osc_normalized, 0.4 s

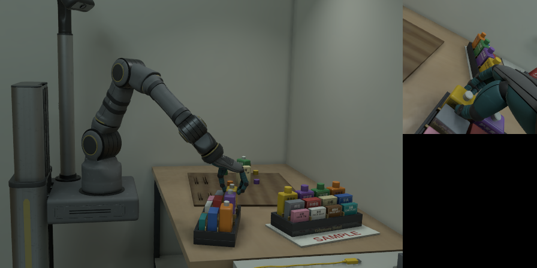R 426 -297 95, 9 24 -97, 95 -32 1, 27, tips 13 19 104, 17 58 105, 4 59 105. Base. Camera 70 -1605 470, 19 97 -16, 98 -19 2

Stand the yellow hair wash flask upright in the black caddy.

[0.000, 0.000, 0.000, 0.000, 0.000, 0.000, 0.16, -0.003, -0.065, 0.007, 0.002, 0.044, 0.006, -0.002, 0.040, 0.003, 0.000, 0.000, 0.000]
